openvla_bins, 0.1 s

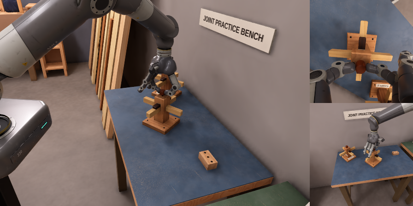R 33 -45 1018, -2 87 49, -82 -30 49, 21, tips 0 -25 157, 30 102 174, 0 19 160, -30 94 176. Camera 631, 2 -87 -50

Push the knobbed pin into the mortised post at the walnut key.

128 129 129 128 128 128 10 128 128 128 128 128 128 128 128 128 128 128 128
